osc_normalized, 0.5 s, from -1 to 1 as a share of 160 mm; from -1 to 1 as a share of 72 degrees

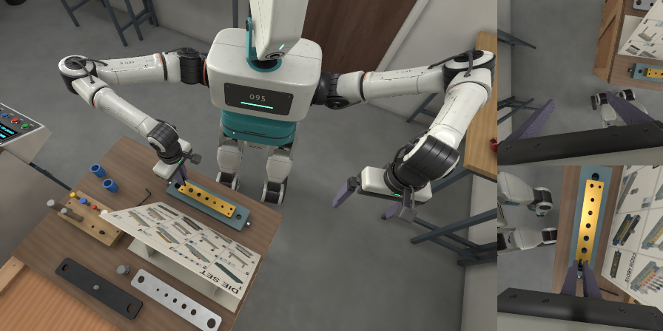R 347 -218 101, 0 0 -100, 96 -28 0, 12. L 407 330 298, 0 0 -100, 0 -100 0, 128. Base. Camera 678 58 910, -47 -6 -88, -19 98 4

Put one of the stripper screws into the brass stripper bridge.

[-0.001, 0.002, -0.032, 0.000, 0.000, 0.000, 1.00, 0.000, 0.000, 0.000, 0.000, 0.000, 0.000, -1.00, 0.000, 0.000, 0.000]
